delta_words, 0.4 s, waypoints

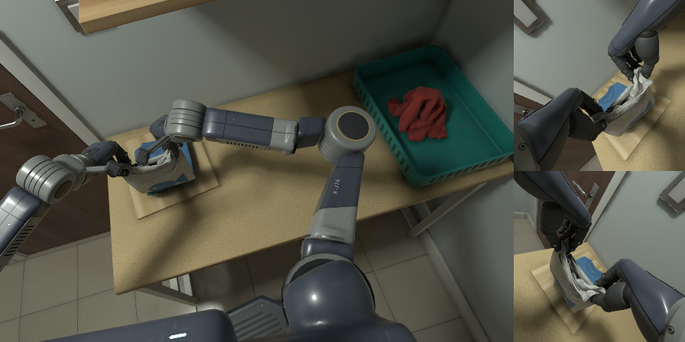R -279 670 418, -7 100 -3, -72 -3 69, 3, tips 15 34 126, 23 52 126, 3 53 126, -13 47 121, -28 49 109. L -394 670 367, 7 100 4, 4 4 -100, 2, tips 16 -40 123, 22 -57 126, 4 -57 125, -12 -51 122, -27 -53 109. Base. Camera 1687, -8 88 46, 100 9 0

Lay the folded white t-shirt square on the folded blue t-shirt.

R right 2 down 6 away 2 tipaway 0 close 3t503532486i497482492m501491495r500500500l500500500 L right 1 down 6 away 2 tipaway 0 close 2t503479491i499515494m501506498r500499500l500500500 B500500500
